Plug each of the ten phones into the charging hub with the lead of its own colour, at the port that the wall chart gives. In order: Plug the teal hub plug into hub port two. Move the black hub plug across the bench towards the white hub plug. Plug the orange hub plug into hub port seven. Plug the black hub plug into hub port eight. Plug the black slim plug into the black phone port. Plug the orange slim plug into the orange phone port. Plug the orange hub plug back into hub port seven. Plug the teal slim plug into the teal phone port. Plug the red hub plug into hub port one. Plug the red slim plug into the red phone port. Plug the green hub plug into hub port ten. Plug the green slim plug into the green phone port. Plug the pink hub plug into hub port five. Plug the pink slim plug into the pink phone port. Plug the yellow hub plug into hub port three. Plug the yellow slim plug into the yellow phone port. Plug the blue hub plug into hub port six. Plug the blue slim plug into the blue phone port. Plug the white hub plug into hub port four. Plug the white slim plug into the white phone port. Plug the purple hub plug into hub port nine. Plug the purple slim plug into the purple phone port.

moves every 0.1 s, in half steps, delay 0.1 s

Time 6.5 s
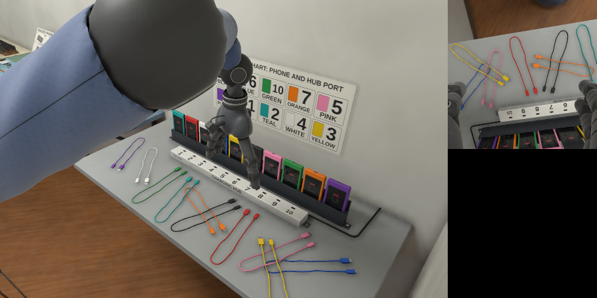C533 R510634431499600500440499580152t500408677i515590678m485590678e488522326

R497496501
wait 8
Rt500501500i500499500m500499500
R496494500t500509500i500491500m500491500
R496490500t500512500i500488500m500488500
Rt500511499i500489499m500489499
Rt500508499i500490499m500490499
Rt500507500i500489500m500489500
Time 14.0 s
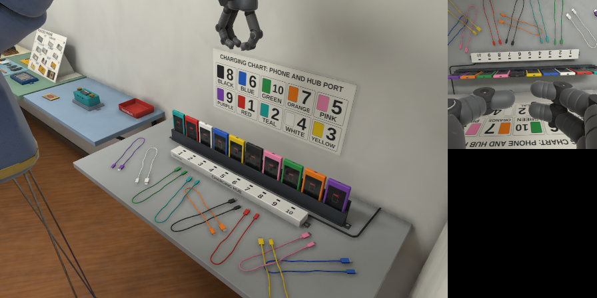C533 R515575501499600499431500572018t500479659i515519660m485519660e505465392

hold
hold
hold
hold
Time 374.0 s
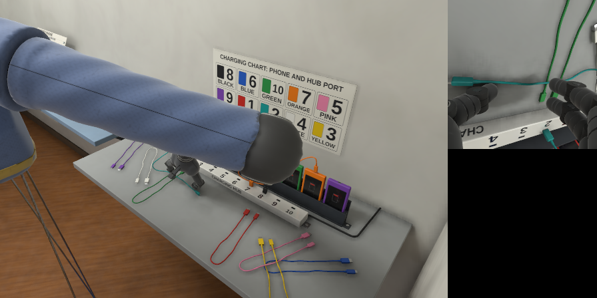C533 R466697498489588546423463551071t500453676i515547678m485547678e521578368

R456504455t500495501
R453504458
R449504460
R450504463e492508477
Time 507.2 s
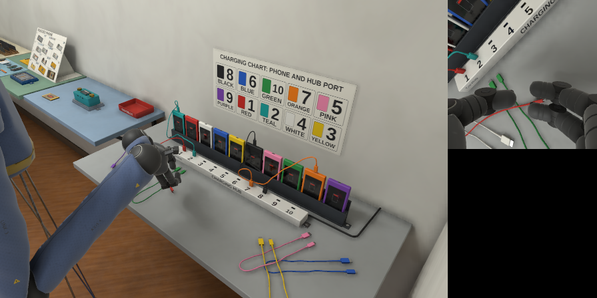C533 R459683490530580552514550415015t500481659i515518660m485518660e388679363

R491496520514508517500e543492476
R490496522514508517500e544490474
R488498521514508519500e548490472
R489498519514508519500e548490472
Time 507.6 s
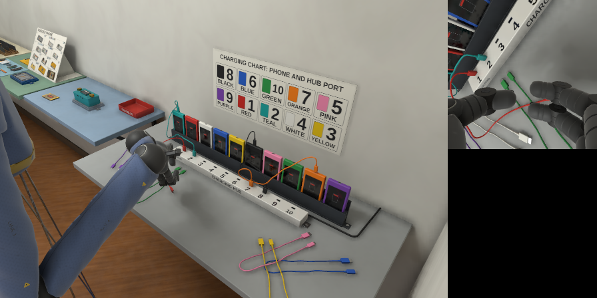C533 R458683494524578558503559419015t500481659i515518660m485518660e396677359

R488498518513508521500e549488470
R489498517512508523500e551486469
R487498516514508524500e552482467
R487498516513508526500e555484466
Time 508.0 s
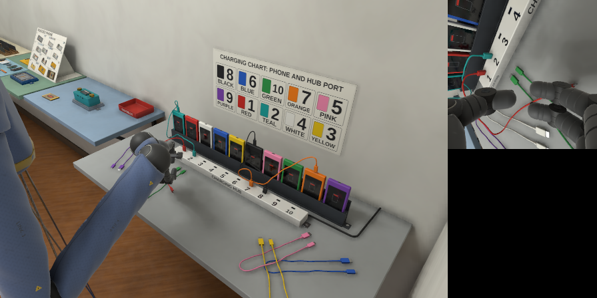C533 R456683498516575564489566426015t500481659i515518660m485518660e406675354

R486500513512508527500e556482469
R485500510510508528500e557478467
R486500508509510530500e558476466
R487500507509510530500e558474466
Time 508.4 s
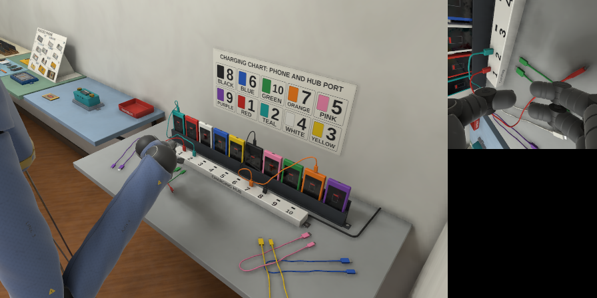C533 R453683501507572569471568432015t500481659i515518660m485518660e417672348

R486500504508510532500e559472464
R486502501507510533500e559468464
R488500498506510535500e559466464
R489502496505510537500e559464464
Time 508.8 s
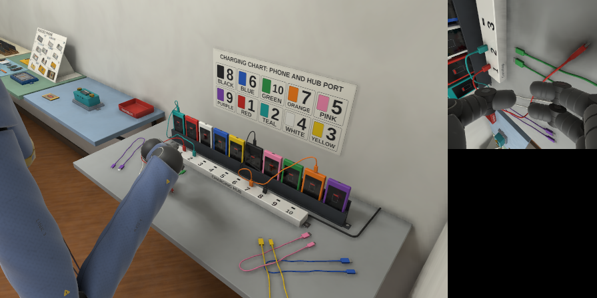C533 R450684503496569573450562439015t500481659i515518660m485518660e429666341

R490500492502510538500e561462465
R491502488499510538500e561458465
R492502486499512538500e560456462
R494502485498512540500e560454462
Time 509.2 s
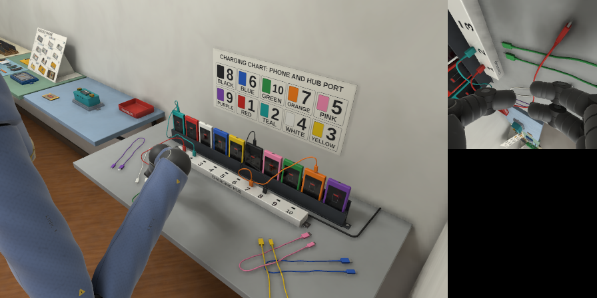C533 R448684501484565574431546445015t500481659i515518660m485518660e441659335

R495500481497510539500e561450465
R497498480494510540500e561448465
R495498479494510540500e562444470
R495496481493506537500e566442475
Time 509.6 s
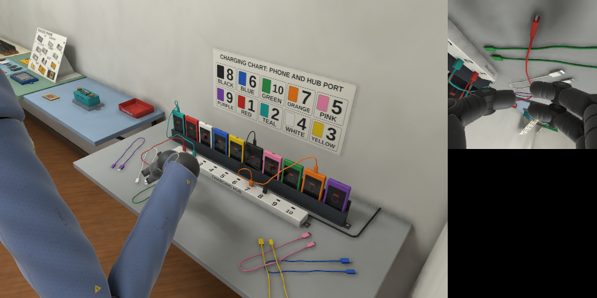C533 R447685497472561574416523450015t500481659i515518660m485518660e453649328

R492494486494500531500e570442486
R488490500498494520500e567450503
R482488513502486505500e558462519
R478488524506480494500e549474532
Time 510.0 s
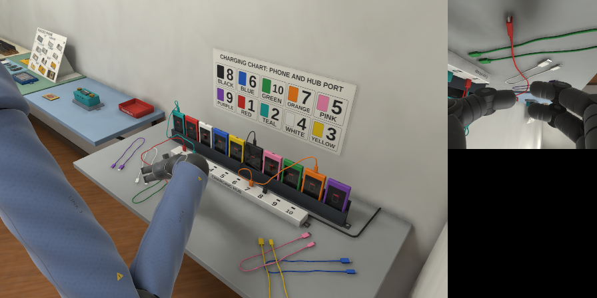C533 R446684495461556573413502451015t500481659i515518660m485518660e467638326

R476488528508478486500e543482538
R474488531509476480500e540488540
R473488533512474475500e538490544
R473488536515472474500e536488547
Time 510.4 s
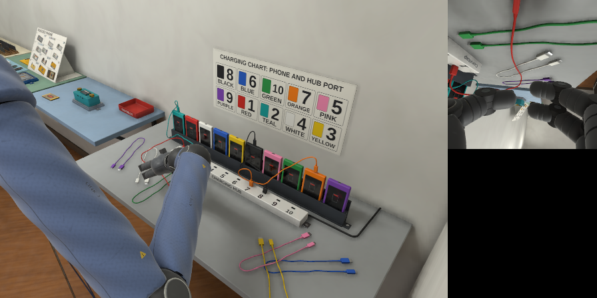C533 R441682500455557569422511439015t500481659i515518660m485518660e476634333

R473488536515470474500e537488548
R474488534513472473500e536486550
R474488531513472473500e537484548
R475488529513470473500e537480548
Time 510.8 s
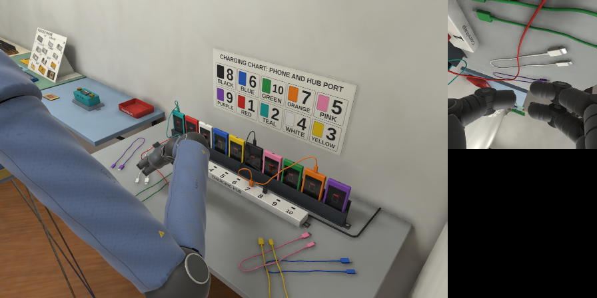C533 R436680508452559565440532427015t500481659i515518660m485518660e483633344

R476488528513470473500e536480550
R479490525513470473500e536478547
R480492523513470473500e536474547
R481492522513470473500e536472547
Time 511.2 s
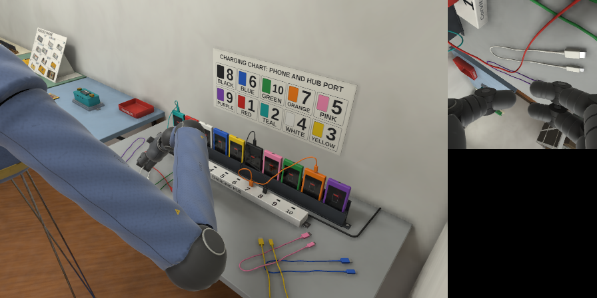C533 R431679513450562561464549421015t500481659i515518660m485518660e491629355

R484492521514470471500e534470546
R485494519512470470500e534468546
R488494518511470472500e534466546
R490496515511470472500e534464546
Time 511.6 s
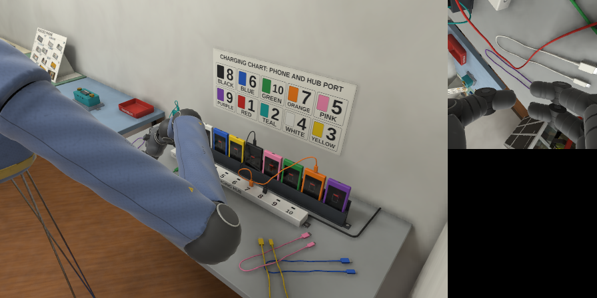C533 R428678518451567556493561421015t500481659i515518660m485518660e498623365

R493496512511468472500e533462543
R496496511511468472500e531460542
R498496512511468472500e530458544
R499498511509470471500e530456544
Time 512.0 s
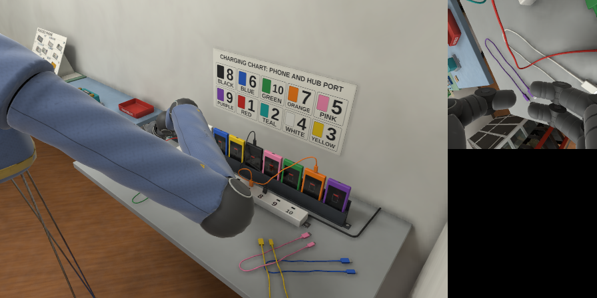C533 R427678520453572551523566429015t500481659i515518660m485518660e504616375

R502498508508470473500e528456541
R504498505508468473500e527454538
R509498505508468473500e527452538
R511498504507470472500e525452537
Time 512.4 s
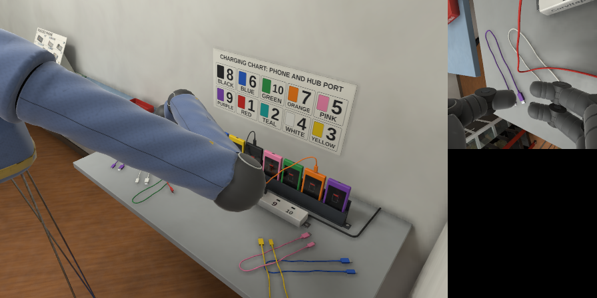C533 R428678522457577547551563442015t500481659i515518660m485518660e510607384

R514498503507470472500e524450536
R515498502507470472500e523446533
R518498501506470473500e523446533
R521498500506470473500e521444532
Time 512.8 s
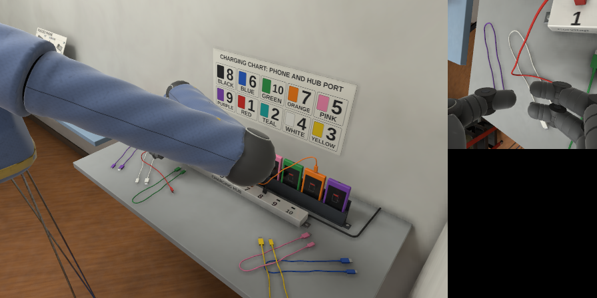C533 R432678523463583542574554459015t500481659i515518660m485518660e515597392

R522498498503470474500e519448531
R522494498502472476500e518444530
R518494496502472476500e516446529
R516492495501472478500e514446528
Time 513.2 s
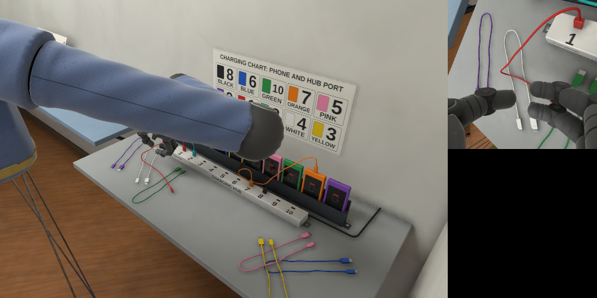C533 R437679522470587538589540479015t500481659i515518660m485518660e519586399

R513492493499474481500e512450527
R513490493498476483500e511446529
R508490490497476485500e511444529
R504488489496478486500e509444530
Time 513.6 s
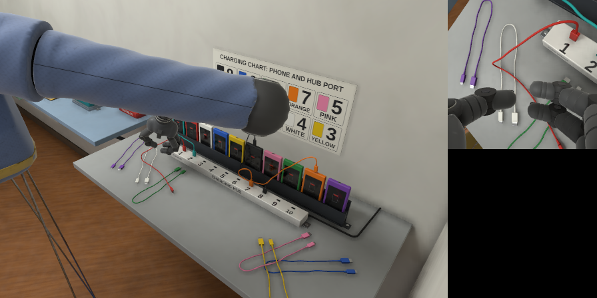C533 R441678521476591534596527497015t500481659i515518660m485518660e522575405

R501488487495480488500e507446529
R499488486494480490500e505448528
R497488485493482492500e505446528
R496486482492482493500e503446527
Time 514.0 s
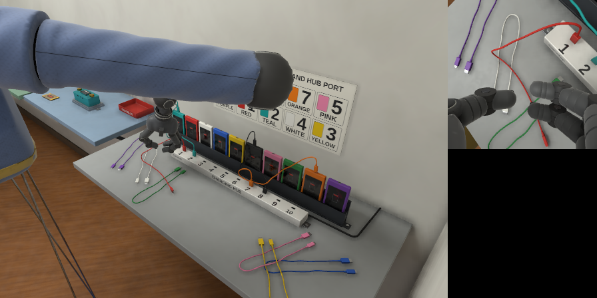C533 R442676518479594528598518511015t500481659i515518660m485518660e523563412

R497486480492484493500e502446526
R498486478492486493500e501448523
R498488478492486493500e497452526
R499488477491486495500e496454523
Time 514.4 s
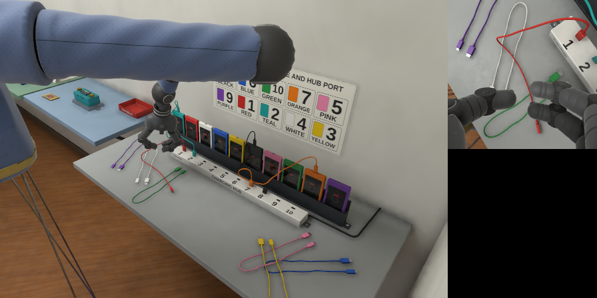C533 R442674513481596521597515522015t500481659i515518660m485518660e523552418

R502486476491488495500e495452522
R504488477491490495500e497450521
R504486477489490494500e496454523
R506486476489490494500e494456519
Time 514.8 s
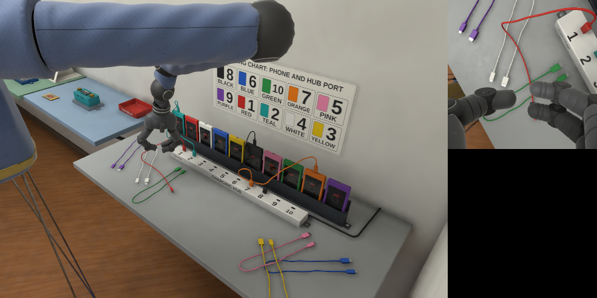C533 R443672508483597514595513529015t500481659i515518660m485518660e522541423

R509486475491490495500e494454515
R509492475491492495500e496458511
R510482478492492493500e495454513
R509488475492492493500e491462516
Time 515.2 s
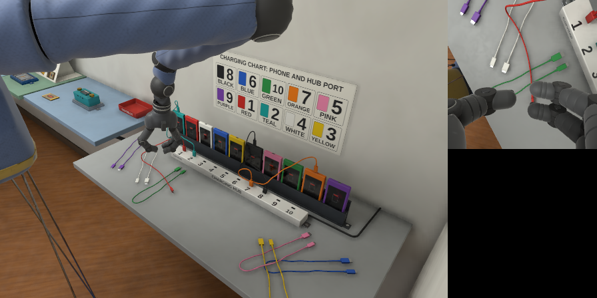C533 R445669503485599508593511535015t500481659i515518660m485518660e521532427

R510488478491494495500e494462511
R512488479491494495500e491466511
R511486481491494495500e491468511
R512488479493494496500e490470510
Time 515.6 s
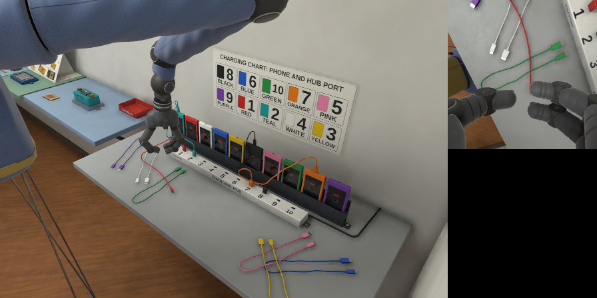C533 R448667498489599502591510539015t500481659i515518660m485518660e519523430

R512484482494496494500e494466506
R511488481494496494500e493472508
R510490482493496496500e494476506
R510490485495496497500e493476505
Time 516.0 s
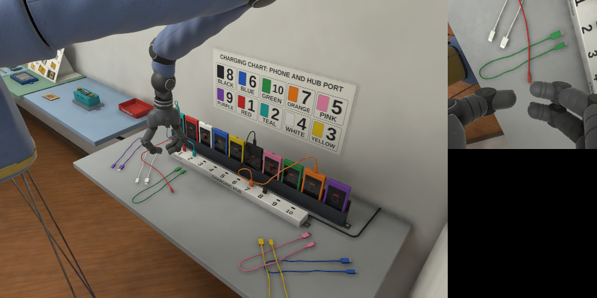C533 R451665494492600497590509542015t500481659i515518660m485518660e518517432

R509488487495498497500e494478503
R508488486495498497500e494480503
R507490488495498497500e496482503
R507490488496498495500e496484503
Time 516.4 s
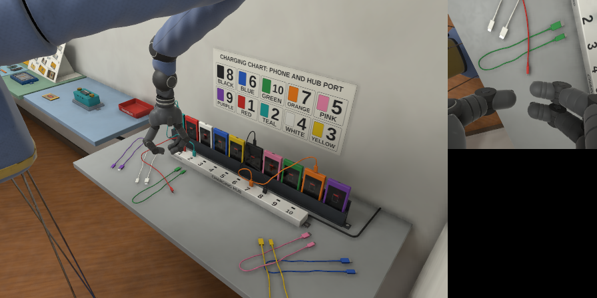C533 R454663491494600493590509544015t500481659i515518660m485518660e516511433

R506492489497498496500e494486503
R503492490496498498500
R502492492
R501494494498498499500
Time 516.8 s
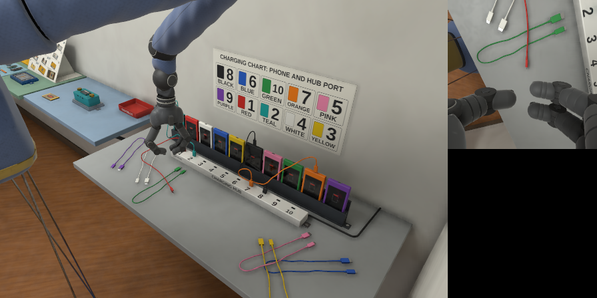C533 R456662488496599490589508545015t500481659i515518660m485518660e515508434

R502496496
R501496498498500499500
R499496497
hold
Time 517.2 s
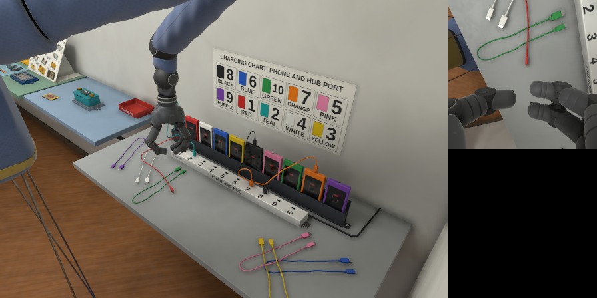C533 R457661487496599489589508545015t500481659i515518660m485518660e515507433

hold
R495492502499506497500
R492492502499516497500e496496507
R487520507498536495500
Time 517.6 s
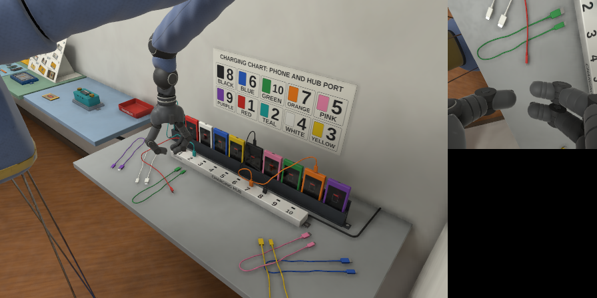C533 R456661487497599489590507542015t500481659i515518660m485518660e515507434

R484556507498546492500
R492588502498520495500
R503598499502484501500
R507590492503464504500e516592493
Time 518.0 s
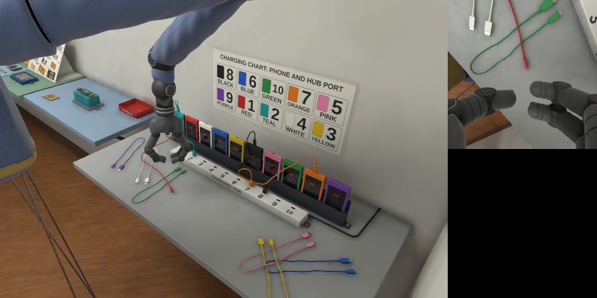C533 R455674488498599488597505525015t500481659i515518660m485518660e514515440

R508570490503462504500e518580480
R505546491503474504500e511552483
R501526498e503528495
R497510501e503512495
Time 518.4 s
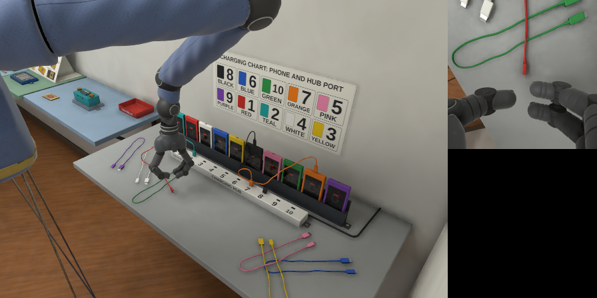C533 R457688486497599489589508545015t500481659i515518660m485518660e517530439

R497502501501500498500e502506496
Re503500495
hold
R497498501
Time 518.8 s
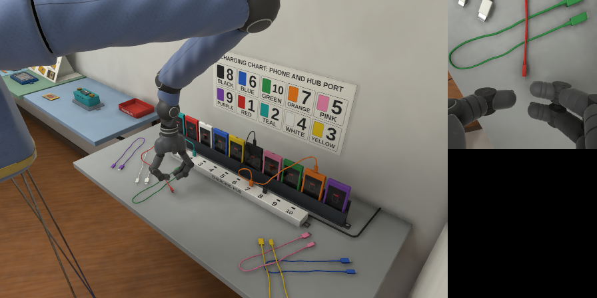C533 R457689487498599489589507546015t500481659i515518660m485518660e517532439

R493506508498498495500
R488514514498496492500
R481530522496494486500
R479544525495494484500
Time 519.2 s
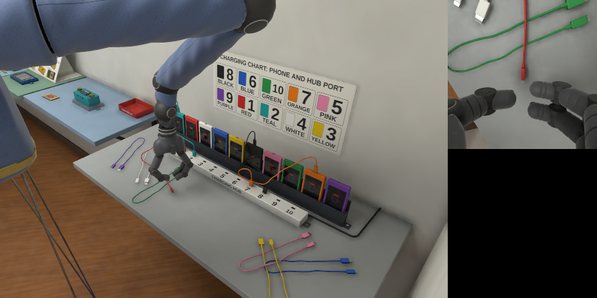C533 R456691489502599488588504547015t500481659i515518660m485518660e515533444

R482548520497494485500
R487544511497496489500
R495530504
R496518500
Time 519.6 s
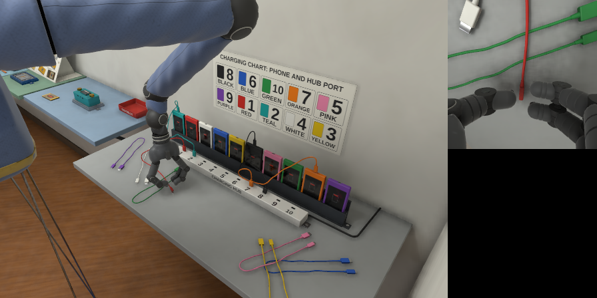C533 R453701492511598485587498550015t500481659i515518660m485518660e508541458

R498506499
hold
hold
hold
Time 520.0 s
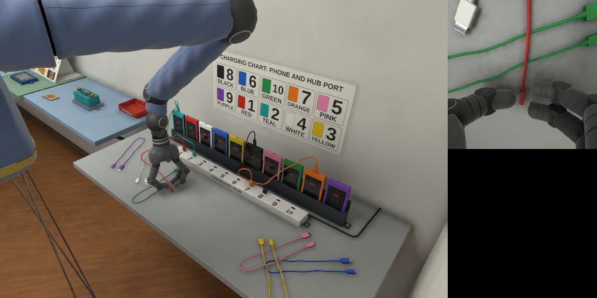C533 R453703492511598485587497550015t500481659i515518660m485518660e507543459

R497498501
R496502503501498498500
R495504504
R495506504500498500500
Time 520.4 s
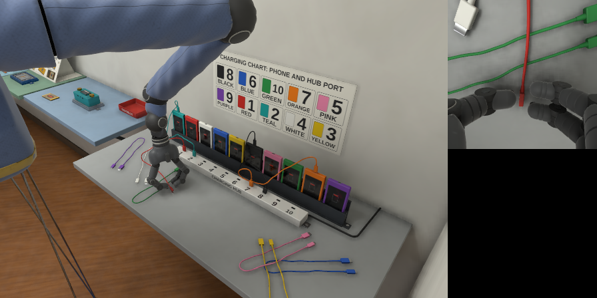C533 R453703492512598486586497551015t500481659i515518660m485518660e507543460

R497506501
R496506498
R496506498
hold
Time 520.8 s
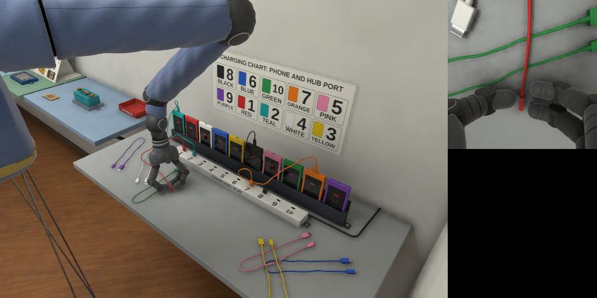C533 R453705493512598486586497551015t500481659i515518660m485518660e506545460

hold
hold
Rt500506500i500495500m500495500
hold
Rt500506500i500495500
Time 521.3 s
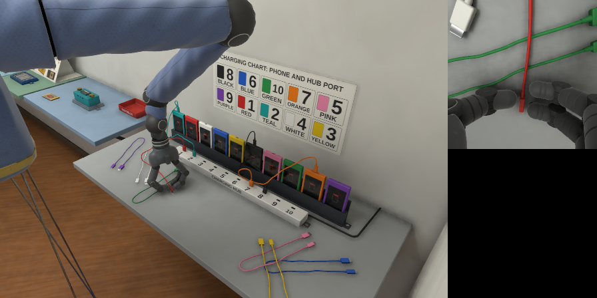C533 R453705493512598486586497551010t500483659i515516660m485516660e506545460

R497498501t500504500i500495500m500495500
Rt500503500i500495500m500495500
Rt500503500i500495500
Rt500498499i500495500m500501500
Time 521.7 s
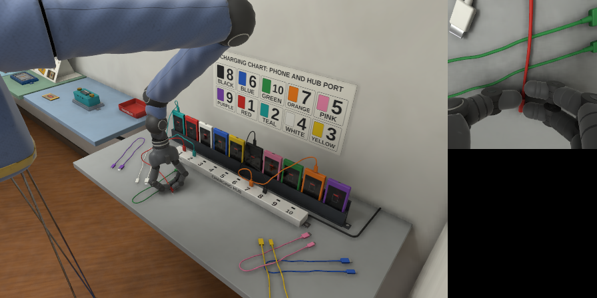C533 R453705493512598486586497551001t500488659i515511660m485511660e506545460

Ri500494500
Ri500494499
Rt500501500i500499499m500499500
Rt500504498i500499498m500497499
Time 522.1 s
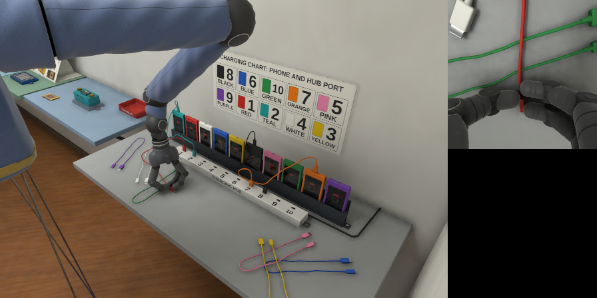C533 R453705493512598486586497551001t500485659i515506660m485513660e506545460

hold
hold
hold
Rt500503499
hold
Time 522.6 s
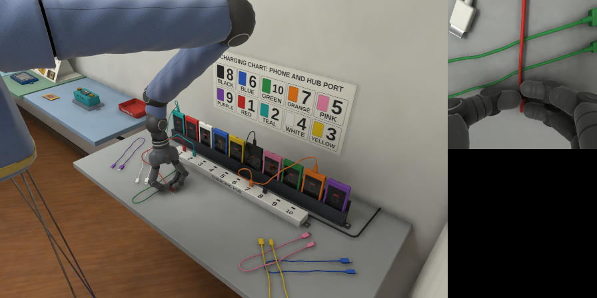C533 R453705493512598486586497551000t500487658i515507660m485512660e506545460

hold
hold
hold
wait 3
R505486503503500506500
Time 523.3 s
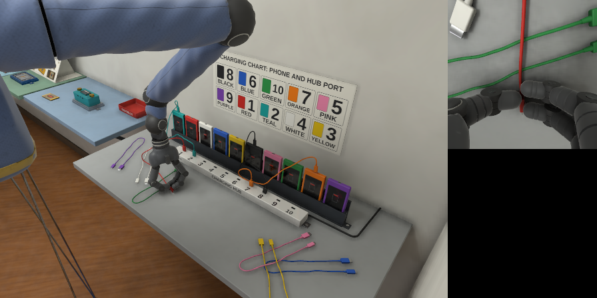C533 R453705493512598486586497551000t500487658i515507660m485512660e506545460

R516478509504502514500
R528480515504502518500i500498499m500497499e536478440
R534490521504502518500t500503498e526478453
R527500517504502514500t500504498i500497498m500496498e512478479
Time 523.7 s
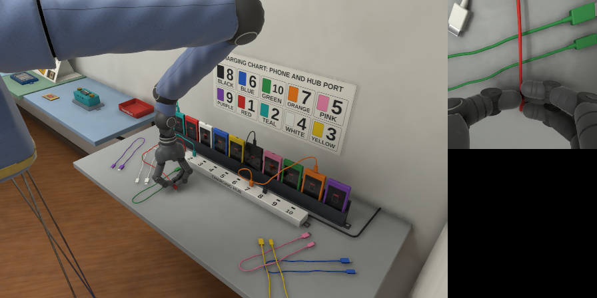C533 R457703495502599488586504551000t500487658i515507660m485511660e511542453

R516504513i500496498e499478502
R503506506t500505498m500496498e493492512
Ri500495498m500496498
Rt500506497i500495497m500495498
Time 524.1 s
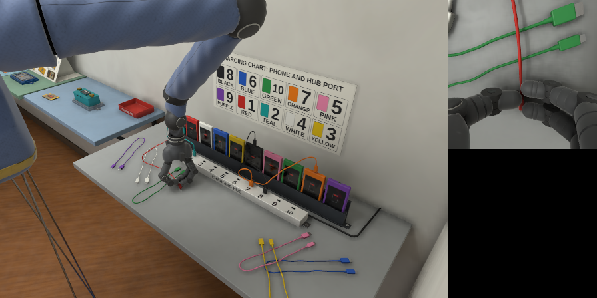C533 R460704498498599489586507550000t500488658i515507660m485511660e511538452

Ri500494497
Rt500507496m500494497
Ri500493497
Rt500506496i500495497m500495497
